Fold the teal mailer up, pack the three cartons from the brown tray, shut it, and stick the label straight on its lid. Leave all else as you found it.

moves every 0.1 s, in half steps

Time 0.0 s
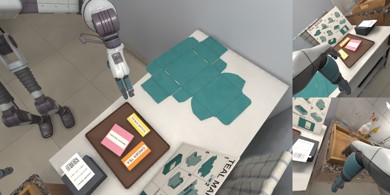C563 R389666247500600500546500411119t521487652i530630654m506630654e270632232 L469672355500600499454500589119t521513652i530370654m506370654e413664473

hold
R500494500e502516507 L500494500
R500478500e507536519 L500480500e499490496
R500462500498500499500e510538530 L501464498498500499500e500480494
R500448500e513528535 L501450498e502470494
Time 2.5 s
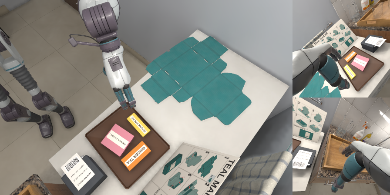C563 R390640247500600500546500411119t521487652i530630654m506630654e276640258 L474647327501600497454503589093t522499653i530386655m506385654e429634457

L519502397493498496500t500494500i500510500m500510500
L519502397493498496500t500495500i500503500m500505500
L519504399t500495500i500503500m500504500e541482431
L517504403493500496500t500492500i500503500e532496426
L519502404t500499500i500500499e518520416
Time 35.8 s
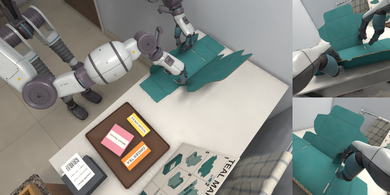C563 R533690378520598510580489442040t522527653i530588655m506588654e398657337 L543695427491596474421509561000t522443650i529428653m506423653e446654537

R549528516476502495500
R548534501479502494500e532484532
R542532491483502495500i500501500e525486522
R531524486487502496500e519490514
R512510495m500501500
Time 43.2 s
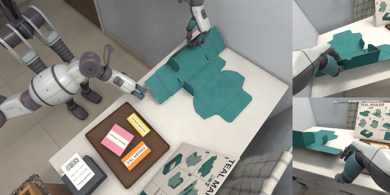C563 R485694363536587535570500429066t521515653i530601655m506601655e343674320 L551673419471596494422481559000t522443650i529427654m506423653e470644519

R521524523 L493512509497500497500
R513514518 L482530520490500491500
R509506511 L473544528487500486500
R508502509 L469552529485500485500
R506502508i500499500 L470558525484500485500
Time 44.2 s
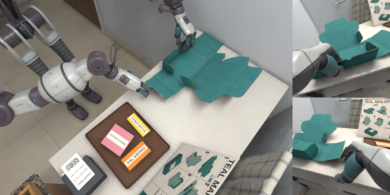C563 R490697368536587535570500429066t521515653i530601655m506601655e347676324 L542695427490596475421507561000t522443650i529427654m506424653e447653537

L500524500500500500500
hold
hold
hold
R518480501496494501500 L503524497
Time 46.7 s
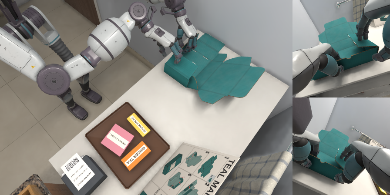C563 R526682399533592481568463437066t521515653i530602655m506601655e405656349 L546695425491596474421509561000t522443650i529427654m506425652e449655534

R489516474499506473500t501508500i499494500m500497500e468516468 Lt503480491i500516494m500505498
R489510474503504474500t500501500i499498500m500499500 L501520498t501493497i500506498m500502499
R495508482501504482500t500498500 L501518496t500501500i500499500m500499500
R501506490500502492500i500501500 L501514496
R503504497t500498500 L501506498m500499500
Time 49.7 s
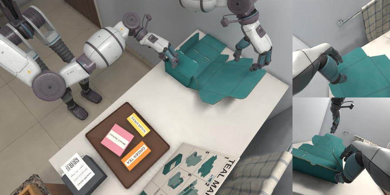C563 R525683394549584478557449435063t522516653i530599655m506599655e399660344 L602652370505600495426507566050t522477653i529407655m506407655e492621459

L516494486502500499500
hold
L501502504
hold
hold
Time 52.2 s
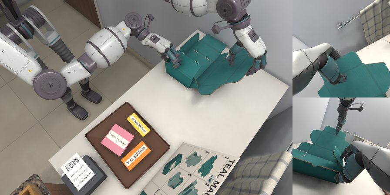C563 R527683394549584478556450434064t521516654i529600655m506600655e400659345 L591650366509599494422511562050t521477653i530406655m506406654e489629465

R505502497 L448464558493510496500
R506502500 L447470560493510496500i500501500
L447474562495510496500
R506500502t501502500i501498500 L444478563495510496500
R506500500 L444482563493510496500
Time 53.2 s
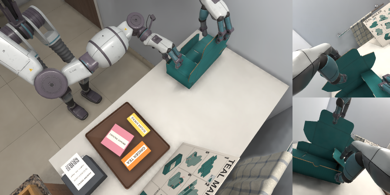C563 R529684394547585478557451435062t521517653i530599655m506599655e402659346 L563640396519596480436527572050t521477653i530407655m506406654e476641510

R515512504498498529500t501506499m500498499e534474512 L484502520498502501500
R517512507496500534500t500505499i500496499e548460516 L495502509500502500500
R513512506498500537500t500501500i500499500m500500501e554448509
R511508505502496536500t500495500i500504500m501503501e551442498 L502502501
R508504502510492536500t500491500i500507500m501505501e543438481
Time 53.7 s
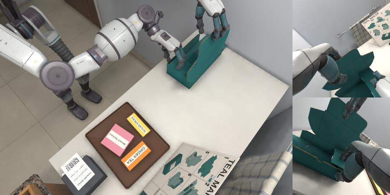C563 R531685395523594476569466436057t521521653i530597655m505599653e413647348 L561640399519596479437528572051t521477653i530406655m506406654e474641514

R504500499519488537500t500492500i500507500e538432467
R505496497521486537500i500505500m501503502e536426462 Li500502500
R505496495521486535500t500499500i500502500e533426464
R504496495520484531500t500497500i500504500m502505502e524434465
R501500496518478526500t500495500m502508502e514448465
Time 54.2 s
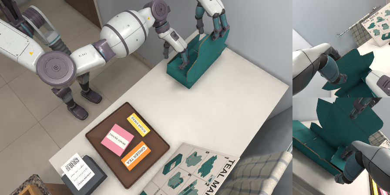C563 R531682395497599490581496442070t521513653i530605655m505603653e423629340 L561640398518596479437528572050t521477653i530407655m506406654e474641514

R498504493513470518500m502508502
R496506491511464513500m502508502
R495508490510460509500m502509502e481492459
R497510489509460507500t500502500i500498500m501507502e481492459
R499510487507460504500e480494461
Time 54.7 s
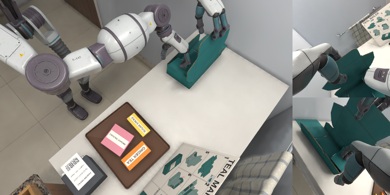C563 R529681393490599493595508470077t521509653i530607655m507606654e421623330 L561640399519596479437528572050t521477653i530407655m506406654e474641514

R499512487507462504500m500506502
R504512485506462502500
R509514484505462497500 Li500500499
R511514482505462495500
R511512482504462495500t500503500i500498500m499501500
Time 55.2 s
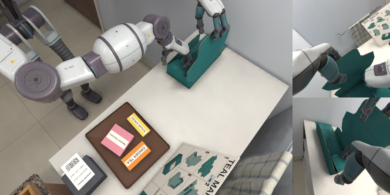C563 R531683390494600492600506505076t521511653i530605655m507608655e416623323 L561640399518596479437528572050t521477653i530407654m506406654e474641514

R511512482502462494500t500506500i500495500m499495499e486492475
R513512485500462492500i500495500 Li500501500
R515510485501464488500i500496500m500495500
R516510486500466485500t500499500i500499500m500500501
R516510486498466485500t500506500i500496500m500499500 Li500501501
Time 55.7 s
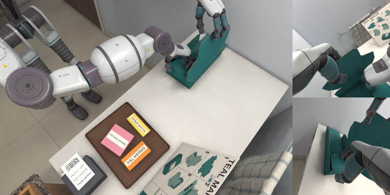C563 R535685386507599491593497538065t521516653i530600655m506602654e413622317 L561640398518596479437528572050t521477653i530407654m506406654e474641514

R516510488499466483500t501514499i500491499m500496499
R518510487499466483500t502525497i500484498m500492499
R518510487498466485500t503534492i500476496m500486498
R522506488498464485500t501525494i500485497m500491498e502488494
R523508492498466485500i500490498m500493499e504492499
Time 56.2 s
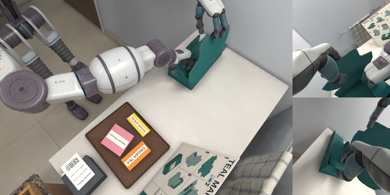C563 R539686382524597493575486565035t522529652i530580652m506589652e411620314 L561640398519596479437528572050t521477653i530406655m506406654e474641513

R523514498499472487500t501517497i500499500m500498501e506500508
R519522506498480493500t501518496i500499500m500499501e506508514 Li500502499
R514532508496490499500t502531491i500492498m500496499e510510517
R509540511495498503500t502533490i500491497m500495498e512512518
R507538510497500503500t503532491e510508517
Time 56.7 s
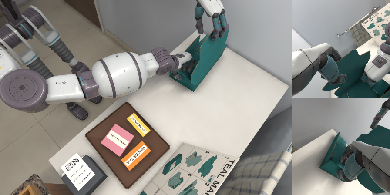C563 R541689380529596493565486575029t521530651i530575651m506584652e412620315 L560640398519596480437528572050t521477653i530407654m506406654e474641513

R507532512497500503500m500499500e510508517
R506530514496502505500t505528492i500496499e512504518
R506534514494506507500t505526493i500497500
R508530515488514511500t505523493i500499500m500501500
R506524514485520515500t506524493
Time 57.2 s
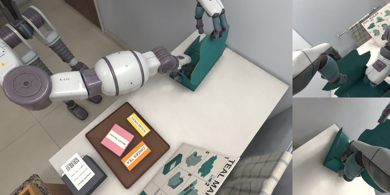C563 R541694379522596485570495571021t518536650i530572650m506583652e415618317 L560640398519596480437528572050t521477653i530407654m506406654e474641514

R504516514491516510500t506524493i500498500m500499500
R503514511499508502500t507531491i499490498m500492499
R502512509505502497500m500491499
R500510506508498494500t509531490i500489497
R499512504509496492500 Li500502500
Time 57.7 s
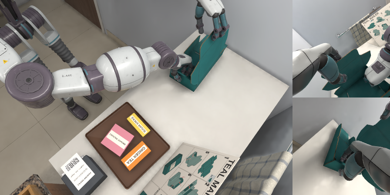C563 R540694379519597482575498566016t516538651i529573651m506577651e415618318 L561640398519596479437528572050t521477653i530407654m506406654e474641514

R499510504509496492500
R499510504508498494500
R497510503508498494500t508529490i499487495
R497508503508496494500t508528490 Li499501501
R498508501508496494500
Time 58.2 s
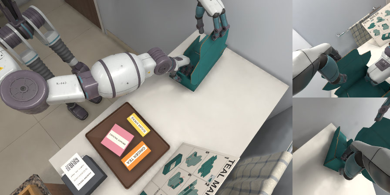C563 R540694378525596489573489567015t516541650i529575652m506579652e410621314 L561640398518596479437528572050t521477653i530407655m506406654e474641514

R498506501508496494500
R496506501508498494500
Rt508524491i500485494m500495498 Li501502499
R501504504t508527491i500480493m500490497
hold
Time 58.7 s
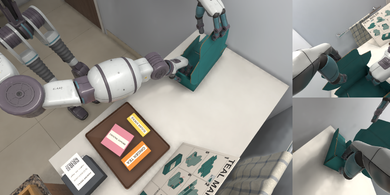C563 R539694377529595494572483567011t517544650i530573652m506578652e407623312 L561640398519596479437528572050t521477653i530407655m506406654e474641514

R503504505500498500500
Rt507527490i499485494 Li500501500
Rt506528489i499486494m501493498
hold
hold
Rt506527489 L503502503i500501499
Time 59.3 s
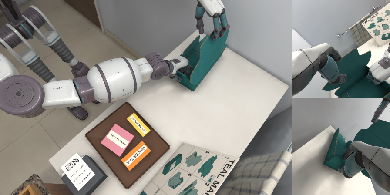C563 R539694377529595493571483568004t518546651i529568651m506573652e407623311 L561640398519596479437528572050t521477653i530407655m506406654e474641514

L503502505
L503502505
Li500501500
hold
hold
R505516510493502509500t505527489
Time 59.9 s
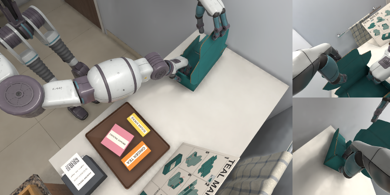C563 R539694377529596493572483568004t518546650i529568651m506573652e407623311 L561640399519596479437528572051t521477653i530406654m506406654e474641514

R507524510485506516500
R507534510480508517500t508528488i500486494m500494498 L503504503i500502500
R507542510480506517500
R506550508485504515500
R507548506490504512500
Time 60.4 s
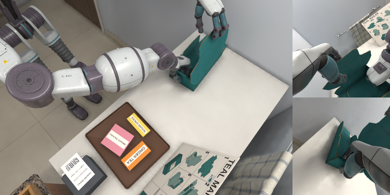C563 R539697378516596478576502565003t515545650i529566651m506572652e415619318 L560640399519596479437528572050t521477653i530406654m506406654e474641514

R505538505493502509500
Li500502500
hold
hold
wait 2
L506502500
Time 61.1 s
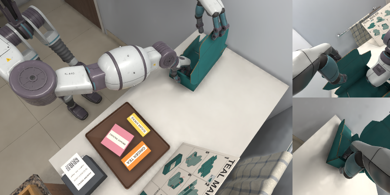C563 R539698378514596476577505564003t515545650i529566650m506571651e417619320 L561640399519596479437528572050t521477653i530407655m506406654e474641514

L509502498
hold
hold
hold
R501526502496498505500e509498511 L509504498
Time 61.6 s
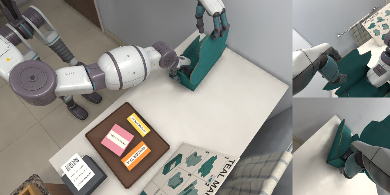C563 R539698378514596475577506564003t515545650i529566650m506571651e417619320 L561640399519596479437528572050t521477653i530407655m506406654e474641514

R499526502493496509500 L511502497
R500528500491496510500 L514502496
R498526499489496509500 L512502495
R497526497489496509500 L512502495i499502500
R497526497489496509500 L512502493
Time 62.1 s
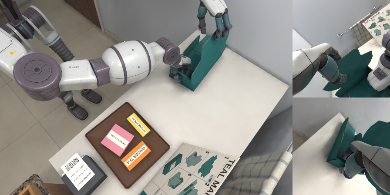C563 R539698378509594468574515566004t516545651i529567651m506571651e420615323 L563639398518596479437528572050t521477653i529408655m506406654e475641512

R497526495493498509500 L512502493
R495526495 L510502495i500501500
hold
Li501500500
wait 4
L501504496
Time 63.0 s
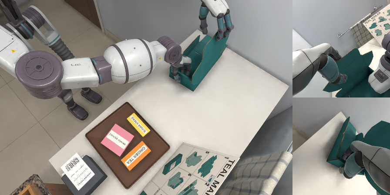C563 R539698378507594467573518566004t516545651i529567651m506571651e422614325 L564639397519596479437528572050t521477653i530407655m506406654e476640511

Li500499500
L501504496
hold
Li500501500
Rt507523492i500490497m500497499
R498522493499498502500t502508498i500497499m500499500
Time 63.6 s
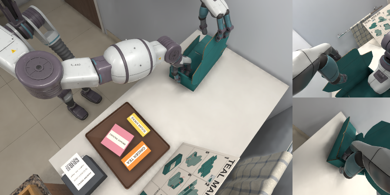C563 R539698378507594467573518566004t516545651i529567651m506571651e422614325 L564639397519596479437528572051t521477653i530406655m506406654e476641510

R502518492504498499500t500499500i500501500m500501500
R505514491507498498500
R507504491507496496500m500501500 Li500501499
R508496494505496495500t500500499i500501500m500501500
R507494498507496496500t500498499i500503500m500503500
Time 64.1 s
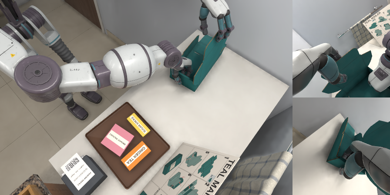C563 R540699376511595471572512568009t516542651i529569651m506573652e420616323 L564639396518596479437528572050t521477653i530407654m506406654e476641510

R508492502507496496500t502493501i500510502m500507501
R508492500507496496500t505492502i500512503m500508502
R508492500507496496500t506492502
R507494498505498495500t504497502i501504502m500503502 Li500501501
R502498499505498497500t501500501i501502501 Li500500501
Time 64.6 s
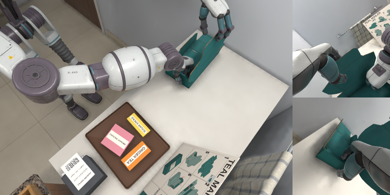C563 R543696377516596478570505571029t521532653i529581654m506581654e418617322 L564639396518596479437528572050t521477653i530407654m506406654e476641510

hold
R500504500500500500500i500501500m499501500
hold
hold
hold
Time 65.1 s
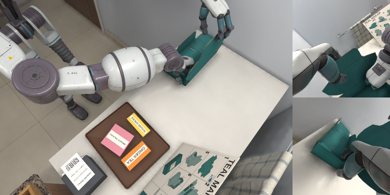C563 R543696377516596479570504572029t521533654i530583655m505582654e418617321 L564639396518596479437528572050t521477653i530407655m506406654e476641510

R498502499
L505502495
L516502486i500501499
L525502478
L526502474
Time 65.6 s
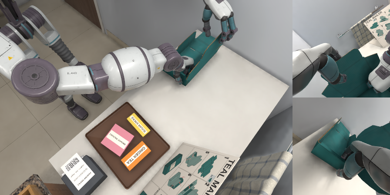C563 R543696377516596478570504572029t521533654i530583655m505583654e418617321 L568640393518596479437528572050t521477653i530408654m506406654e478640507

L522502481i500499500
hold
hold
hold
hold
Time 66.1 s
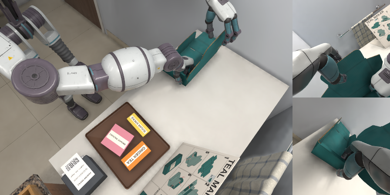C563 R543696377516596478570504572029t521533654i530583655m505583654e418617321 L570639392518596479437528572050t521477653i530407654m506406654e479640504

hold
hold
L498500499
L498498501
hold
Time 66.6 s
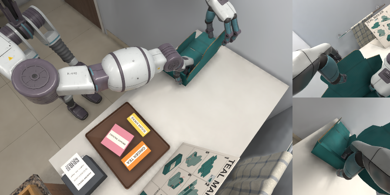C563 R543696377516596479570504572029t521533654i530583655m505583654e418617321 L570639392518596479437528572050t521477653i530407654m506406654e479640504

hold
hold
R490502507502502499500t500503500i500499500m500499500 L502494501t500498500i500501500m500502500
R480502513505504495500t500506500i500495500m500495500e483504479 L502486501t500495500i500504500m500505500
R473502515506504493500 L500480500m500505500
R475502516505504495500t500505500i500495500m500495500 L500480500t500496500i500503501m500505500
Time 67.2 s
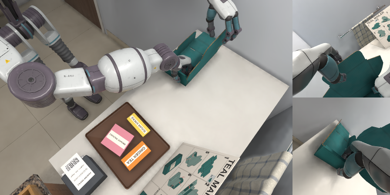C563 R540696379519596481571500570021t521538654i530579655m505579654e415618318 L570637392518596479437528572043t522473653i530410654m506411654e480639504

R480504513505504497500t500505500i500495500m500495500 L501482502t500496500i500503501m500504500
R488502507t500505500i500495500m500495500 L503482503i500504500
Rt500505500i500495500m500495500 L501482502t500493499i500505499m500503500
R498500499502500501500t500500499i500495500m500495500 L502482501t499500500i500502500m500501500
Ri500495500m500498500 L502484501t500501500
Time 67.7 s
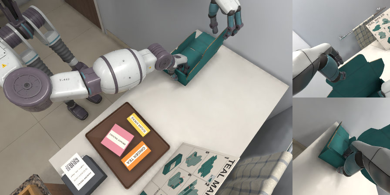C563 R536696381520597483572498569009t521542654i530571655m505572655e413620316 L570632392518596479437528572032t522467653i530415654m506416654e481637503

R499502498i500494500m501500500 L501482502m500499500
R493502490t500501500i500496500m501499500 L499484504
R485500479t501514496i500492496m500495498 L496486505
R471500463500498500500t503528490i499485492m500490495 L494490507
R461500447500496500500t505537484i499479489m501488494e460492451 L492490506
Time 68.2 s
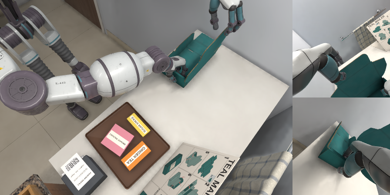C563 R533697377520597483572497569005t521544652i530567654m506570654e409620312 L570628393518596479437528572034t522469653i530415655m506415654e482635504

R454500437t505534485e453490445 L490492507
R454498437500498500500i500478490e451490446 L489494509
R454500437500496500500m500489495 L488496511
R454500437 L489496509
R454500437501496502500 L489496509
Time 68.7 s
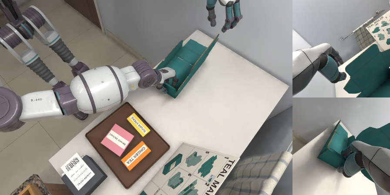C563 R521696360521596483570497571003t522544653i538564653m506570654e396618298 L567626396519596479437528572034t522470653i530415655m506415654e481635507

R454500437i491482491m500488494 L489496509
R456500437499498502500e451486459 L489496509
R454500437500496500500e451484461 L489496509e498494516
R454498437t507535485m501487494 L489498509499500502500
R456498442499498502500t505527490m501490495 L491504508499500504500
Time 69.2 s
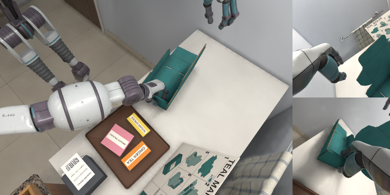C563 R509696343522596484568497573003t520543653i539563653m506570654e381615287 L564625398518596479437528572034t522470653i530415655m506415654e480634511

R470502460499498502500t502509498i496495498m500497499 L494520507499500510500
R487502480t500499500i501500500m499500500 L498534506498502514500
R497502495i501501500m500501500 L501548504497502518500
L501558504496502520500
R500502500t500501500i500501500m500501500 L501558504498502520500
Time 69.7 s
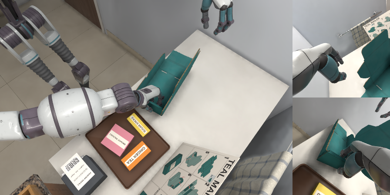C563 R504696338521597484567497574007t520540653i540565653m506572655e377615284 L563635400505597477434521573034t522470653i530415655m506415654e478637511

Rt501499500i499507501m500503500 L499558504498502520500
Rt501495500i496513501m500508500 L499560502498502522500
R500496500t501499500i494508501m500503500 L499562504496500522500
R500480500t501498500i495506501m500503500 L501560504496500522500
R500458500t500496500i497505500m500504500 L501560504496502522500
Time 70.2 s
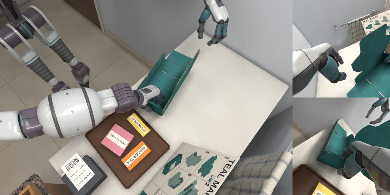C563 R504695338521597484567497574019t521538653i534576655m506577655e377615284 L562651400486596474432510573034t522470653i530415655m506415654e476641509

R499436498t500492500i497508500m500507500e498464485 L501560502498502520500
R495426495501500502500i497507500m500507500e496458484 L499562502498502520500
R487436494505496510500t500497500i498505500m500504500e498464487 L499562502498502522500
R477458493510490517500i499502500e498476491 L499562504498502522500
R467480493514486523500e501490496 L501564504498500520500
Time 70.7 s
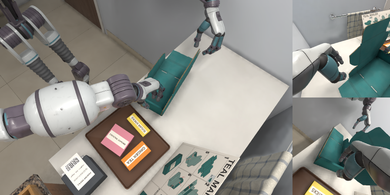C563 R501679337516598488565499576034t521531653i530585655m506585655e375606280 L561667401467590472433498574034t522470653i530415655m506415654e476644504

R465488490518486526500e502496501 L501556502497500518500
R477496493513490518500 L500534500499500512500
hold
R498502501 L500500500500500500500
hold
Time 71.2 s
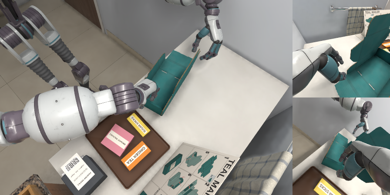C563 R496678336505600497559499580034t521531653i530585655m506585655e376606280 L561674401459586471434493575034t522470653i530415655m506415654e475646500

hold
hold
hold
R498500499
R496498499
